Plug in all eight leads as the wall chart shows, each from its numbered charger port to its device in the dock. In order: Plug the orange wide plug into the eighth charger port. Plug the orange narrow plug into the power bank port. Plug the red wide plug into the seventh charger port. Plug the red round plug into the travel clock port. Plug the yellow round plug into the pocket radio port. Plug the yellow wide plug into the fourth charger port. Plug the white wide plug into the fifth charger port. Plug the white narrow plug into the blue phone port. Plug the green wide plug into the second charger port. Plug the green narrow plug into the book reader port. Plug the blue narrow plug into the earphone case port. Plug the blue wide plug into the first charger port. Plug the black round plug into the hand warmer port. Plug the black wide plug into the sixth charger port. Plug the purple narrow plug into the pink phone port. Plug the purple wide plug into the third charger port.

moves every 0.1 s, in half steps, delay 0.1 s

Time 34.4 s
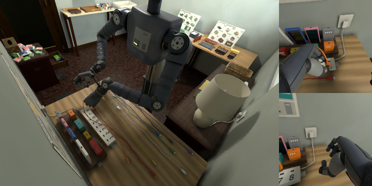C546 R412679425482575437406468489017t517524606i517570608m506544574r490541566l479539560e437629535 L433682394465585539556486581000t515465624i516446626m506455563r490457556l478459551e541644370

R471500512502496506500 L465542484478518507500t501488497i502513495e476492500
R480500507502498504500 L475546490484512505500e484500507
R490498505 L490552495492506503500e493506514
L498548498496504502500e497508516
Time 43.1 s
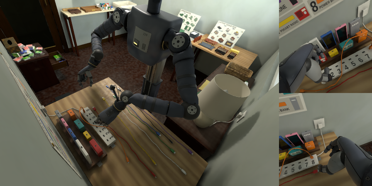C546 R429664416518580443402513487026t515516624i515571625m506544574r490541566l479539560e428627527 L470673354482597514575504566016t517475607i517430608m506457574r490460566l479461559e574621344

R552464473504500466500t500499500 L565476424489508489500t500504500i501504500m500499500r499500500
R550466473504500466500t500503499i500492499m500500499r500500499l500501499 L565482424489508487500t500501500
R550466473506500466500t500501500i500499500m500500501r500500501l500501500 L567492423489510487500t500498500m500500501
R550466473506502468500t500506499i500497499m500500499r500499500 L565510426491508489500t501496500i500501500e546454497
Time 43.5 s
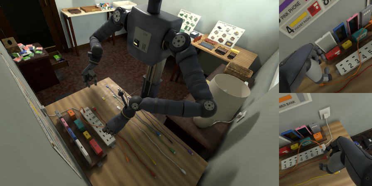C546 R440657411538575445408538489018t515521624i515565625m506544574r490541565l479539559e426631517 L484668337492599507579502561015t517475607i518435608m506456574r490460566l479461559e586609341

R550468473504502468500t500503500i500503500m500500501r500500501l500500501e496516444 L563534428493506492500t500498499i500503499e540466501
R550470473504500468500i500499500m500500499l500499500 L560550432494504494500t501493498i501508497m500500497r500499498l500500498e532482506
R546472475504500470500t500505499i500495499m500500498r500500498l501500498 L556558436494502494500t500499499i500502499m500500499r501500500l500499500e522492507
R537476482504500474500t501509498i501490497m500500497r500500497 L547552447496502496500t500500501i499497501m500500501l500500501
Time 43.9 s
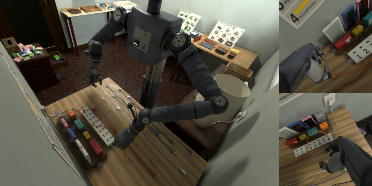C546 R452649405554566447420559491014t515525624i516565625m506544574r490540566l478539560e426635505 L498676322498600502582501557006t518470605i518440606m506457573r490460565l479461558e595602341

R525482486503500482500t500500501i499504501m500500501r500500501l500500501 L536540462498502496500r500500501
R514490493501500490500r500500502 L523524476498502498500
Li500499500
hold
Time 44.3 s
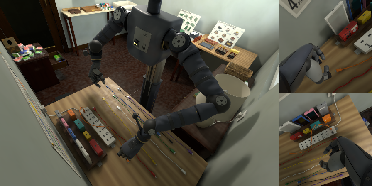C546 R457646403561560448427568493013t515527624i515566626m506544574r490540566l478539560e427637498 L505683315500600501583500556010t517471607i518436608m506457574r490460566l479461560e597602342

hold
R500500500 L500504500t500501500i500499500
L504528496500498500500
L509556491500496500500
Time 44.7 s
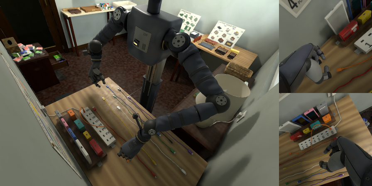C546 R457646403561560448427568493015t515526625i515567626m506544574r490540566l478539560e427637498 L505684315500600500583500556010t517471607i518435608m506457574r490460566l479461560e597602342

L513576487500494500500
L513580485500494500500
L509568489500494500500
L508548493
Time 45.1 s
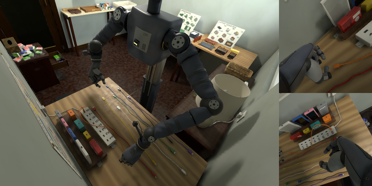C546 R457646403561560448427568493015t515526625i515567626m506544574r490540566l478539560e427637498 L508700312500600501580499560011t517472607i518435608m506457574r490460566l479461560e594609343

L504526496
L502508498
hold
hold
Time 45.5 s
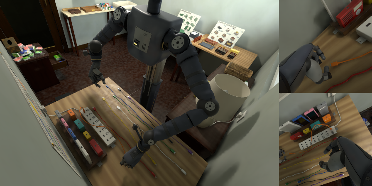C546 R457646403561560448427568493015t515526625i515567626m506544574r490540566l478539560e427637498 L508705311500600501580500560011t517472607i518435608m506457574r490460566l479461560e592612344

L496520504498500500500
L495542508498502500500
L495544510
L496532504
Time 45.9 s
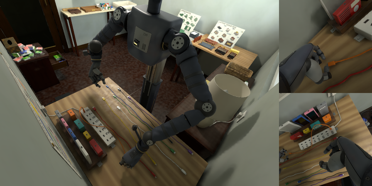C546 R457646403561560448427568493015t515526625i515567626m506544574r490540566l478539560e427637498 L508710312500600500580500560011t517472607i518435608m506457574r490460566l479461560e591615345

L498526502
L500522502
L500514502
hold
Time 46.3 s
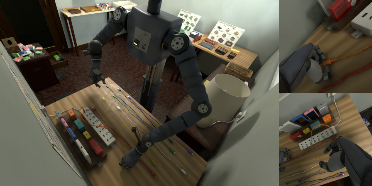C546 R457646403561560448427568493015t515526625i515567626m506544574r490540566l478539560e427637498 L507716313500600500580500560011t517472607i518435608m506457574r490460566l479461560e589619347

L500500500
hold
Lt500496500i500504500
Lt500495500i500505500
Li500505500
Li500505500
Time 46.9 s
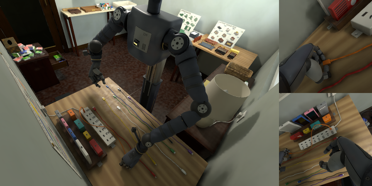C546 R457646403561560448427568493015t515526625i515567626m506544574r490540566l478539560e427637498 L507716313500600500580500560006t517469607i518438608m506457574r490460566l479461560e588620347

Lt500498500i500505500
Lt500501500i500501500
Lt500500499i500501499m500500499l500500499
Lt501497497i501504497m500500497r500500497l500500497
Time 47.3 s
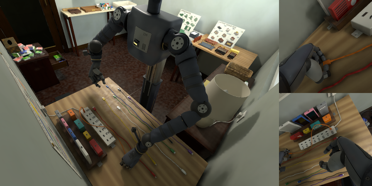C546 R457646403561560448427568493015t515526625i515567626m506544574r490540566l478539560e427637498 L507716313500600500580500560003t517467607i518441608m506457574r490460566l479461560e588620347

Lt501495497i501505497l501500497
Lm500500497r500500497
Lt500495499i501506498m500500497r500500497l501499497
Lm500500497
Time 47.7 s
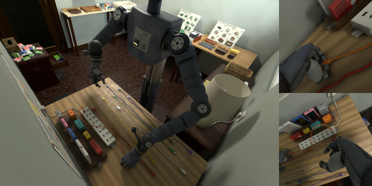C546 R457646403561560448427568493015t515526625i515567626m506544574r490540566l478539560e427637498 L507716313500600500580500560002t518466605i518442607m507457571r490460563l479461557e588620347

L500496500t500495498i501507497m500500497r500500497l500500498
L498478504t500494498m500500497r500499497l500500498
L495454510500498502500e520476493
L491430519503488510500m500500497r500499498l500499498e534472496
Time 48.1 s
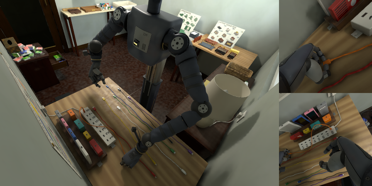C546 R457646403561560448427568493015t515526625i515567626m506544574r490540566l478539560e427637498 L507714313500600500580500560002t518466606i518442608m507456567r490460559l479460554e589619347

L486416531505480518500
L481410545507476520500t500494497m500499498r500499498l500499498
L474414556507476522500
L466432568510474523500
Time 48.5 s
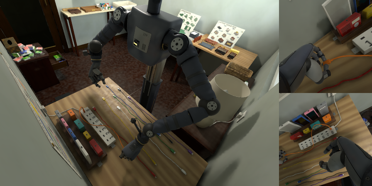C546 R457646403561560448427568493015t515526625i515567626m506544574r490540566l478539560e427637498 L504697320489599502572506569002t518466606i518442608m507456564r490459557l478459552e597614348

L461452581510472525500m500499499r499498499l500499500
L456464589510472525500e498546532
R500502500 L454468591510472525500e488558539
R506504496 L452468591508470526500e481568545
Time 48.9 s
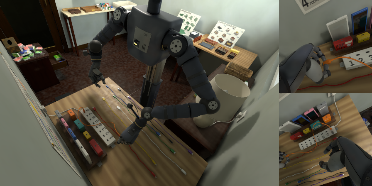C546 R457646403561560448427568493015t515526625i515567626m506544574r490540566l478539560e427637498 L495685336471596504555513582003t518466606i518442608m507455563r490457556l478458551e600619353

R511504489 L454470595508470524500
R515504485 L454468593508472526500
R517508483 L454468593510472525500
R517508481 L454470593510472525500e451578581
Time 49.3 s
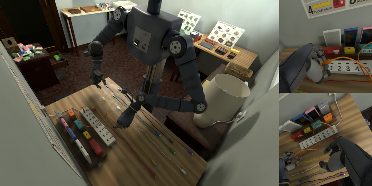C546 R459647401561560449427568493015t515526625i515567626m506544574r490540566l478539560e428638496 L484678355453588501533517593003t518466606i518442608m507455563r490457556l478458551e595635365

R517506483 L454470593508472524500e444572588
R515506485 L454470591508472524500e442564594
R513506487 L456472587508474524500e442552596
R509504489 L466480568505480518500e455536577
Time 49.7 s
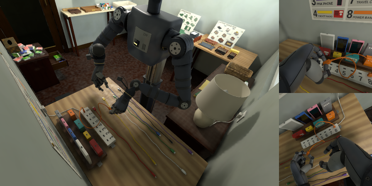C546 R463648397561560448427568493015t515526625i515567626m506544574r490540566l478539560e430640491 L474671374438578495510515598003t518466606i518442608m507455563r490457556l478458551e584650383

R507502491 L477484548505486512500e467520552
L489494523502494506500
L496498506
L500500500500500502500
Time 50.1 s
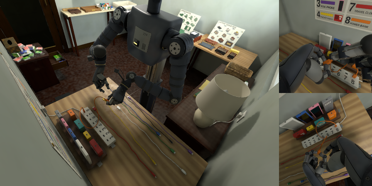C546 R464649396561560448427568493015t515526625i515567626m506544574r490540566l478539560e431641489 L468667385432573490498512599003t518466606i518442608m507455563r490457556l478458551e576655395

R502500500
hold
R502502500
R510514497498502498500
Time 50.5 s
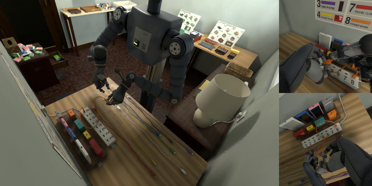C546 R464649395561560448427568493015t515526625i515567626m506544574r490540566l478539560e431641489 L468667385431572490497512599003t518466606i518442608m507455563r490457556l478458551e576655395

R518528493498506494500
R519536489498508494500
R513538485498508494500
R495538488496506494500 Lt500495498i502508496
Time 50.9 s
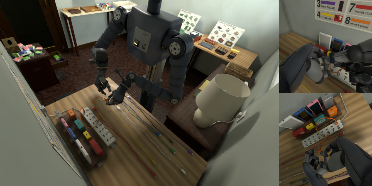C546 R467654394561558446429570495015t515526625i515567626m506544574r490540566l478539560e435643491 L468667385431572490497512599003t518466606i518442608m507455563r490457556l478458551e576655395

R479536491496506496500
R477528489498504498500
R487518485
R497508484
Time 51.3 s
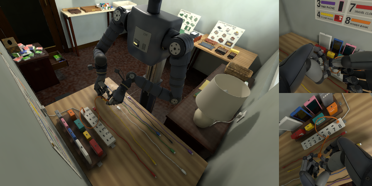C546 R465662391560555442431572496015t515526625i515567626m506544574r490540566l478539560e437645494 L468667385431572490497512599003t518466606i519443608m507455563r490457556l478458551e576655395

R501504486
hold
R502500498
hold
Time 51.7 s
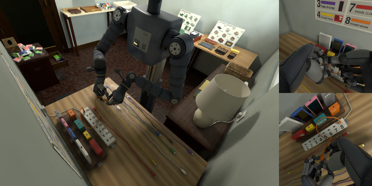C546 R465663388560555442431572496015t515526625i515567626m506544574r490540566l478539560e438645492 L468667385431572490497512599003t518466606i519443608m507455563r490457556l478458551e576655395

hold
R502502498500502500500t500506500i500494500
R506504494t500507500
R508504493500502500500t500506500i501493500
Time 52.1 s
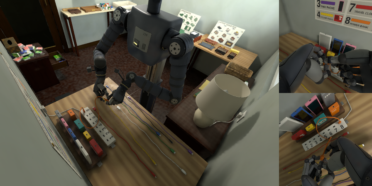C546 R465663388560555442431572496013t515527625i515566626m506544574r490540566l478539560e438646492 L468667385431572490497512599003t518466606i519443608m507455563r490457556l478458551e576655395

R506502494500502500500t500506500i501493500
R504502496500502500500t500505500i501493500
Rt500506500i501493500
Ri500498499
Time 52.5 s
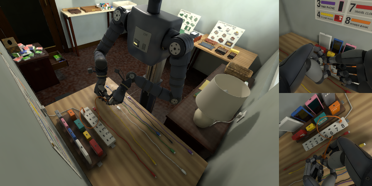C546 R466664387559555441431572497000t515535625i516558626m506544574r490540566l478539560e439646490 L468667385431572490497512599003t518466606i519443608m507455563r490457556l478458551e576655395

Rt500505498i501493497r500500499l501500499
Rt501509496i502489495m500500497r500500497l501500497
Rt501513495i502488495
Rm500500497r500500497l501500497
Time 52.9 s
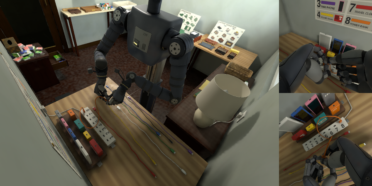C546 R466664387559555441431572497000t515535625i516555627m506544573r490540565l479539559e439646490 L468667385431572490497512599003t518466606i519443608m507455563r490457556l478458551e576655395

Rm500500497r500500497l501500497
Rm500500497r500500497
hold
Rm500500497r500500497l500500498
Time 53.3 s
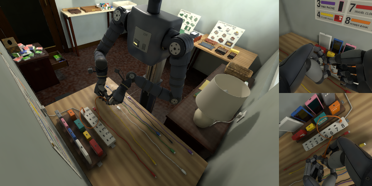C546 R466664387559555441431572497000t515537624i516556626m506544569r490540561l479539555e439646490 L468667385431572490498512599003t518467606i519443608m507455563r490457556l478458551e576655395

hold
Rt501511496m500500497r500501497l500501498
hold
Rm500500497l500501499 Lt500496499i500505497
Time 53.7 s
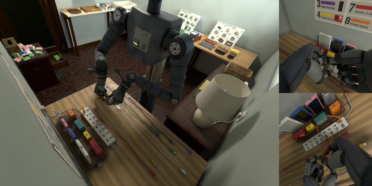C546 R466664387559555441431572497000t515537624i516556626m506544565r490540558l479540552e439646490 L468667385431572490497512599003t518467606i519443608m507455563r490457556l478458551e576655395

Rm500501498r499501499l500501499 Lt500499500i500502499
Lt500501500i500499500
Lt500502500i500498500
Rr500502499l500501499 Lt500504500i500497500
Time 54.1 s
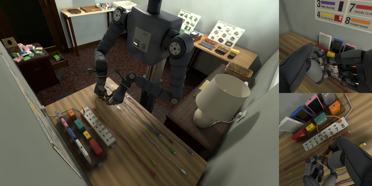C546 R466664387559555441431572497000t515537624i516556626m506545563r490541557l478541551e439646490 L468667385431572490497512599004t518467607i519442608m507455563r490457556l478458551e576655395

Lt500505500i500496500
Lt499506500i499491500m500501505r500502504l501502503
Lt499503500m500502507r500501503l500501503
Li499495500m500502508r500502506l500501504
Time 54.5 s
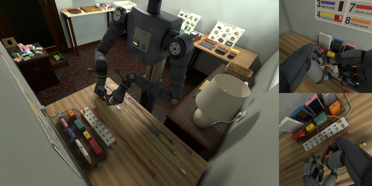C546 R466664387559555441431572497000t515537624i516555626m506545563r490543556l478542551e439646490 L468667385431572490497512599014t517474607i519434608m507456566r490458558l478459553e576655395

Lm500500506r500501504
Li499500500r500500504l501502504
Lm500500502r500500502
R496498502 L502500500r500500502l501501503
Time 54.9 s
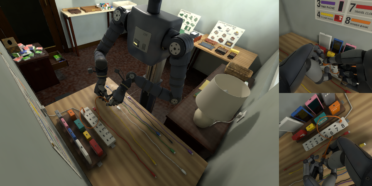C546 R466664387559555441431572497000t515537624i516555626m506545563r490543556l478542551e439646490 L468667385431572490497512599015t517474607i517432608m507456573r490459563l478461557e576655395

R483492511e483490511 L512506499r500500502
R467488516500498502500 L522512499500500498500r500500502
R460490509499492510500 L514516493500502496500r500501501
R458494497497484518500 L499516486501504492500
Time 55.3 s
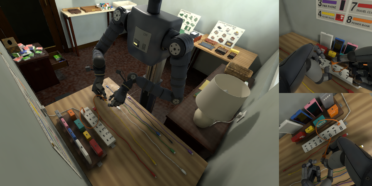C546 R461662389559556441430571496000t515537624i516555626m506545563r490543556l478542551e436645492 L471669385432573490498512599015t517474607i517432608m507457574r490459566l479461559e579655395

R453496487496480526500 L485512481503508488500
R445498482496478528500 L477506481503508486500
R441498480496476530500 L473504482503510484500
R439500480496476530500 L469506482503510484500
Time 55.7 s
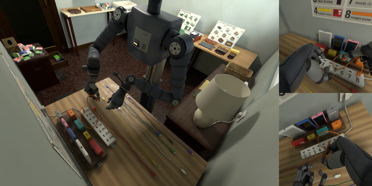C546 R451662386556565448419556483000t515537624i516555626m506545563r490543556l478542551e430640492 L468672381438578495504510599015t517474607i517432608m507457574r490460566l479461559e576655392

R441498480494476530500 L467506482503510484500e454498475
R441498480494476530500 L465506482503508484500e452496475
R441500480496476530500 L465504480503508484500
R439500480496476530500 L465504480503510484500
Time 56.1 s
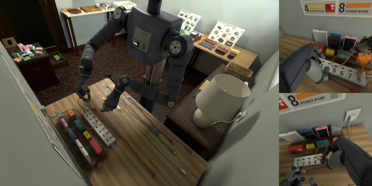C546 R437662382549575455414536465000t515537624i516555626m506545563r490543556l478542551e424635491 L461673377448585501512506599015t517474607i517432608m507457574r490460566l479461559e567654387

R436498478496478530500 L467506480503510484500
R430498476496478528500e474472494 L467506482503508486500
R418500473496478526500e473468490 L471504484503508488500
R402500470496480526500e477468485 L477504485501506488500
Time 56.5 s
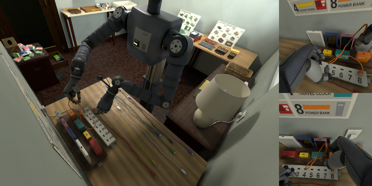C546 R423662377540583461415517450000t515537624i516555626m506545563r490543556l478542551e419629489 L454675373458590506519502598015t517474607i517432608m507457574r490460566l479461559e558653383

R396502467496482524500e481470479 L481502489501504492500
R400504466496482524500e482474475 L488502495502504494500
R420516475495484520500 L494500496
R445530482497488516500
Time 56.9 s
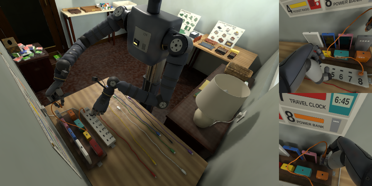C546 R401663370530588464422501437000t515537624i516555626m506545563r490543556l478542551e414622484 L451675371464593508522500597015t517474607i517432608m507457574r490460566l479461559e552652381

R473544490497494510500
R494546496498496506500
R502532502
R502512502t502511497m500500499
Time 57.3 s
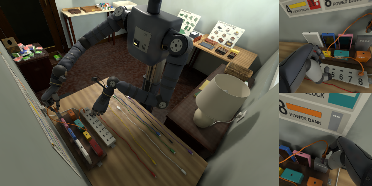C546 R396672368526590464426495433000t515537624i516555626m506545563r490543556l478542551e415623481 L451675371463593508522500597015t517474607i517432608m507457574r490460566l479461559e552652380

hold
hold
R500504500500500502500
R500508500500498504500
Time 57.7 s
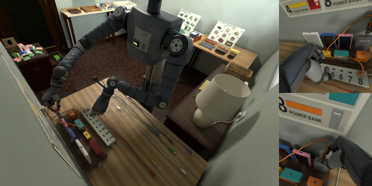C546 R396673369526590464426495433000t515536624i516555626m506545562r490543556l478542551e416624481 L451675371463593508522500597015t517474607i517432608m507457574r490460566l479461559e552652380

R500510500
R500510500
R500510500
R500510500
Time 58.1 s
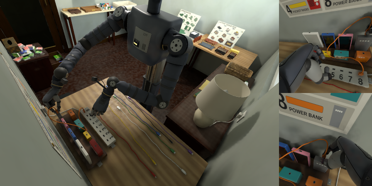C546 R396675369525590464426494433000t515536624i516555626m506545562r490543556l478542551e416625481 L451675371463593508522500597015t517474607i517432608m507457574r490460566l479461559e552652380

R500512502
R502512502
R500512502502500500500
hold
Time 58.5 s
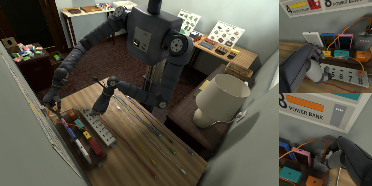C546 R396675369525590464426493433000t516536624i516555626m506545562r490543556l478542551e416625481 L451675371463593508522500597015t517474607i517432608m507457574r490460566l479461559e552652380

hold
hold
Rt502518493i504481492m500500501l500500501
Rt503526489i505474487
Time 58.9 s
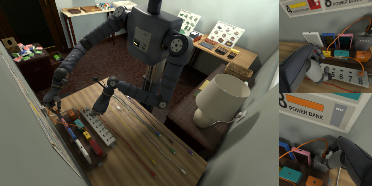C546 R396675368525590464426493433000t516536624i516555626m506545562r490543556l478542551e416625481 L451675371463593508522500597015t517474607i517432608m507457574r490460566l479461559e552652380

R502516504
R502520506i505473486
R502522506m500500499l501500500
R500526506
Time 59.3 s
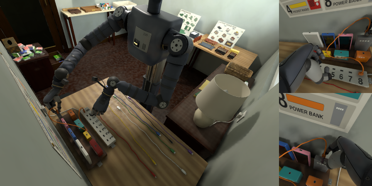C546 R396676369525590464426493433000t516537624i517555626m506545563r490543556l478542551e417625481 L451675371463593508522500597015t517474607i517432608m507457574r490460566l479461559e552652380

R500528506
R502528506
R500528506
hold
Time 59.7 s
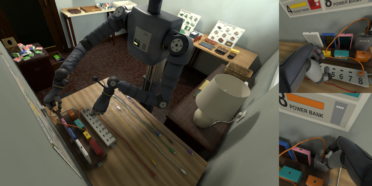C546 R396677369524590463426492433000t517537624i517554626m507545562r490543556l478542551e417626481 L451675372463593508522500597015t517474607i517432608m507457574r490460566l479461559e552651380

hold
hold
R502514502t501520493i502480491
R502508500t500507498i500493498
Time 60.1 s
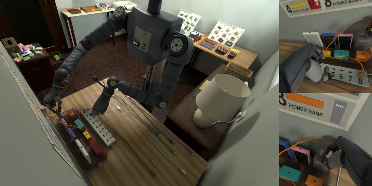C546 R396677369525590463426493433000t517537624i518555626m507545562r490543556l478542551e417626482 L451675372463593508522500597015t517474607i517432608m507457574r490460566l479461559e552652380

R500506498t500499500i499501500
R502504496t500498500i498502500
Rt500496500i499502499
R502500500t500496500i499503500
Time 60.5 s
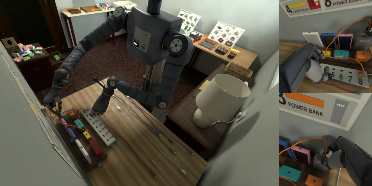C546 R396678369525590465426494433001t516535624i517557626m507545562r490543556l478542551e417626481 L451675371464593508522500597015t517474607i517432608m507457574r490460566l479461559e552652380

Rt500489500i499513499m500499505r500498503l501498502
R498496502t499486500i499516500m500499504r500497504l500499503
R495480508m500499507r500498506l500498505
R489462517m500500506
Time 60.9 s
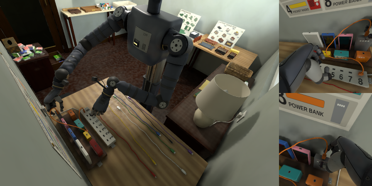C546 R396677369525590465426494433020t516523624i516571626m507544567r490541559l478541554e417626481 L451675371463593508522500597015t517474607i517432608m507457574r490460566l479461559e552652380

R490454527m500500506e480474531
R494452536r500500502l500500502
R497450546m500500502r500500502
R497448550r500500502l501500502
